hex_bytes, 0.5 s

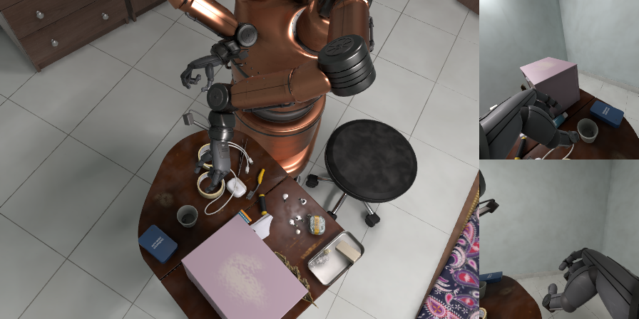R -89 928 690, -19 57 -80, -94 -35 -2, 18, tips 13 18 90, 14 61 91, 5 36 62, -9 34 55. L -57 938 423, -51 81 -29, -48 1 88, 31, tips 13 -9 105, 12 -69 105, 6 -36 62, -8 -34 56. Camera 1111, 3 89 46, 100 -4 0

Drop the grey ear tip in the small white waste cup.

done
